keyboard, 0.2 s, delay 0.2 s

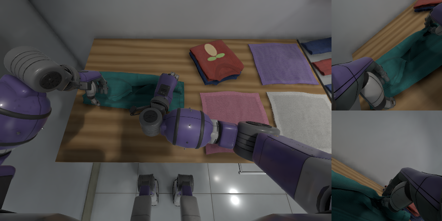R 12 465 336, 23 74 63, 25 -67 70, 0, tips 16 42 123, 20 58 125, 4 56 125, -13 56 122. L -235 426 245, -2 98 -20, -10 -20 -97, 42, tips 14 -19 124, 21 -75 125, 4 -75 125, -12 -76 122. Base. Head 0 66. Camera 1262, 0 91 41, 100 0 0

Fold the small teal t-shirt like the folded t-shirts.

R> d2 r3 w2 z20 thumb 0 -2 -1 index 0 4 0 middle 0 4 -1 ring 0 5 0
